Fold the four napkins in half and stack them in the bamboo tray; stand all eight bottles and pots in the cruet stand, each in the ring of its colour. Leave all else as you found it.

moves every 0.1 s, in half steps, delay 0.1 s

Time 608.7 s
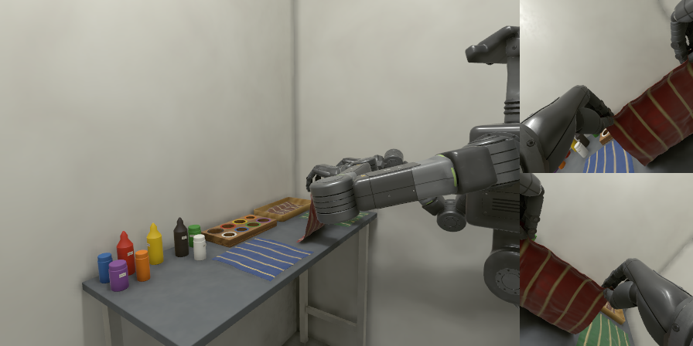C509 R575555565447579530431439539000t510549620i518554625m503556626r487548622l473551609e673585540 L545555527458579545555561443000t516458625i522449626m502453624r488453621l472451609e538538423

R494450528495498490500 L492450517491498493500
R497458530497498492500 L496458520492496495500
R503464536497496494500m502489495 L504464524494492495500
R510468543498494496500 L511468531496492498500e508476549
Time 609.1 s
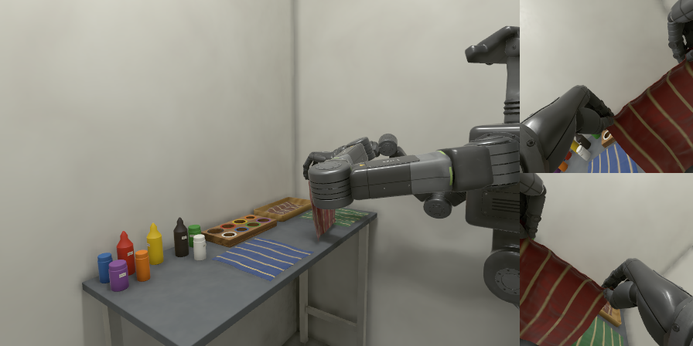C509 R573546569451583527427444540000t510549620i518554625m503556626r487548622l473551609e667577546 L543546531461583540559556441000t516458625i522449626m502453624r488453621l472451609e538533430

R516470552498492496500 L519472538496490498500e513476559
R521472558498492496500 L526472544498490500500e520478570
R529472565498492498500 L534476551498490498500e527482579
R532476569500494498500 L539478556496492498500e533482581
